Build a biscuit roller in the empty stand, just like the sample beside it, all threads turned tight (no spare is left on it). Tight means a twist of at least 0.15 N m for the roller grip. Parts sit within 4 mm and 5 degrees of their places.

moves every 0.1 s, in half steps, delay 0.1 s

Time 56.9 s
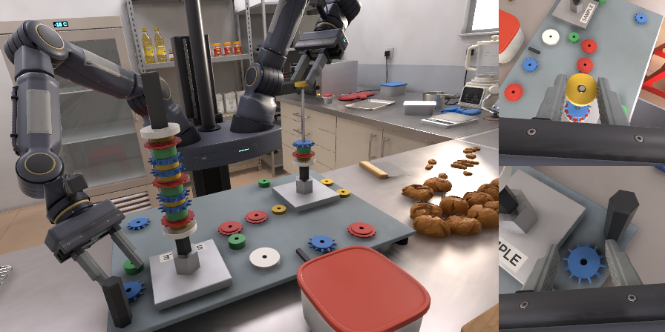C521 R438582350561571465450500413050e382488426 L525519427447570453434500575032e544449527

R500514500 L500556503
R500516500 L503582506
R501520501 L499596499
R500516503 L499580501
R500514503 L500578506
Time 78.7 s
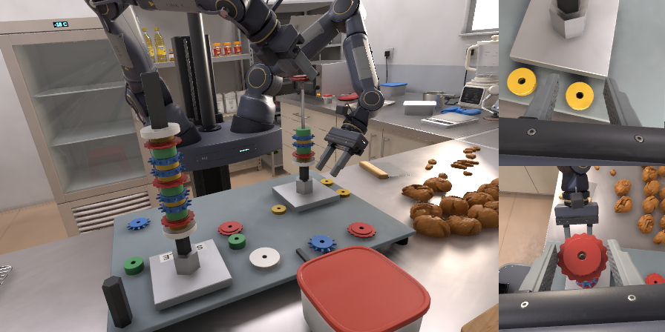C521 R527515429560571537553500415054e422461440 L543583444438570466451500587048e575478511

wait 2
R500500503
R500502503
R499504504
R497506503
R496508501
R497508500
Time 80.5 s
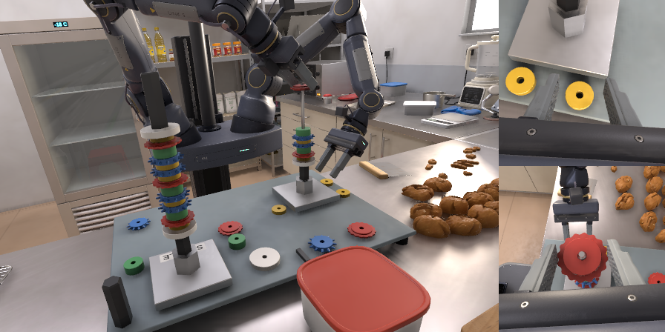C521 R528524429560571537553500415054e422463438 L543585444438571466451500587048e576480510

R496574501e506526472 L497522500
R496580501e507532470 L499520501
R497570500e508528475 L499516501
R497552503e508522480 L499512501
R497528503e506512489 L499506501
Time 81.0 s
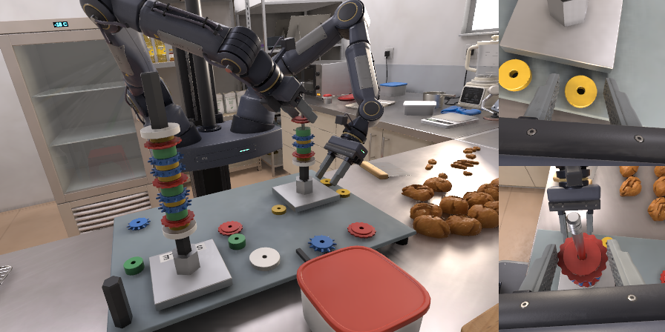C521 R528542429560570537553500415054e424469432 L543590444438570466451500587048e578484509

R496512501e503508494
Re503504497
hold
R499498501500500500513 L497498500500500500477
hold
hold
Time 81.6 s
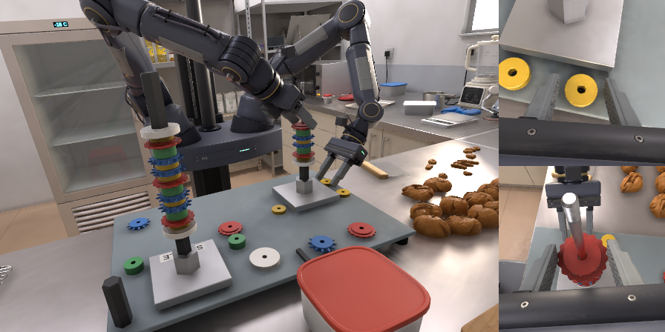C521 R527544429560571537553500415054e424470431 L543591444438570466451500587048e578484508

hold
hold
hold
R489498497 L499488501
R473496487 L499472501
R450494476 L497446500
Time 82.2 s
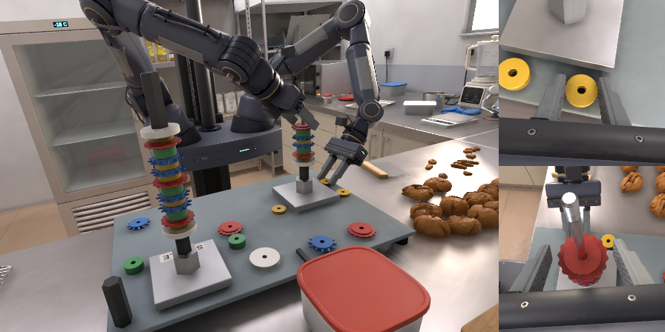C521 R527544429560571537553500415067e424470431 L543590444438570466451500587034e578484509

R431496468 L497422494499496499500
R417504468500498500500 L497404489500492500500
R404518475500494500500 L497396486500490500500
R395528480500492500500 L494394486500490500500
R395532483500490500500e436510499 L490398487500490500500
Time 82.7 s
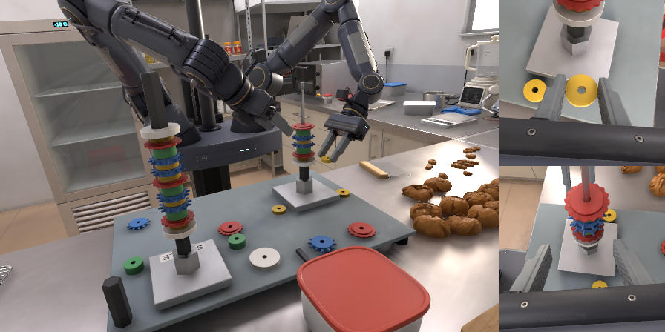C521 R506546421560570539555500416067e408469432 L543567442440571462447500585034e566465516

R393534486500488500500e439514499 L490394487500492500500
R395536489500484500500e448516499 L489398489500494500500
R397536490499480501500e456518496 L487396490499494501500
R394538490500478503500 L486396489499494501500
R395538492501476501500 L483398489500494500500
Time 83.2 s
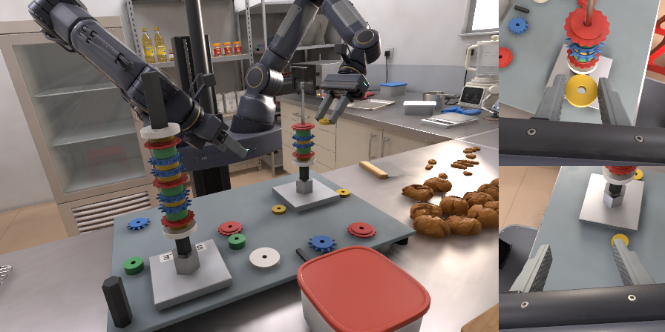C521 R478555417554571546566499425067e393473432 L540539438443571458441500580034e552453526

R394540490500474500500 L480398486500492500500
R393540492500474500500 L473402482500492500500
R395538492500476500500 L462416476499492501500
R395540489499476501500 L456440473499494501500
R394540484499478501500e470530493 L455466472499494501500
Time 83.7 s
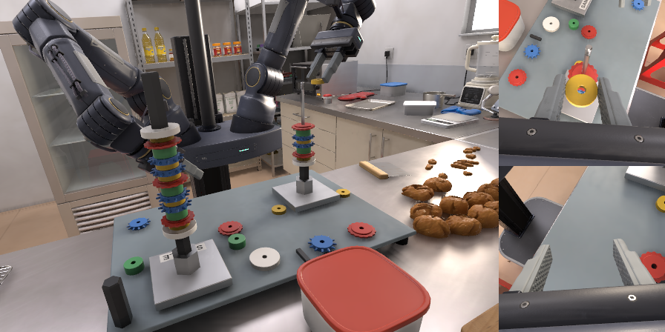C521 R450566414542570557581499441067e385479430 L533515433446571454435500576034e544449532

R397538484500480500500e472534492 L459492476
R400536484501482501500e475534492 L467512482
R415534486499484501500 L479516490500500500500
R438532489499488501500 L490508496
R463534494500492500500
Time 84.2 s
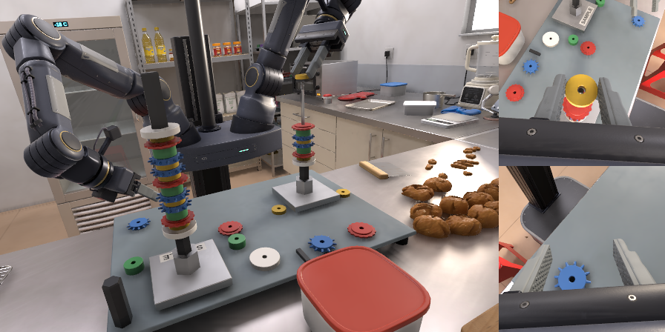C521 R425576410532571563589499455067e379487428 L525515427447571453434500575034e544449529

R486536500
R496528501
R500514503499500501500
hold
R501498501
